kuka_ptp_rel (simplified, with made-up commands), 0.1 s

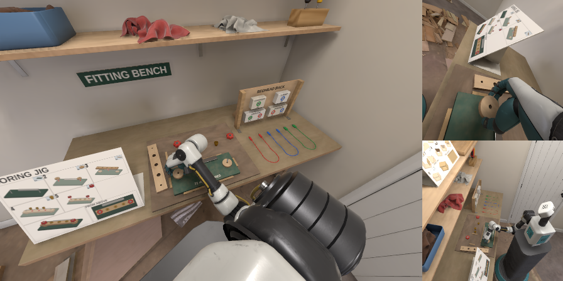R joints 7 7 117 32 -94 -34, 427 -181 92, 0 0 -100, 71 71 0, 46, tips 15 14 125, 24 75 125, 6 75 125, -10 43 55, -22 42 51. Torso joints 446. Base. Head -42 46. Camera 50 -58 699, 51 -47 -72, -68 -74 0

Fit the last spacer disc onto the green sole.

PTP_REL {A1 -0.19, A2 -0.08, A3 -0.21, A4 -0.10, A5 0.33, A6 -0.22}
GRIP(31.6)
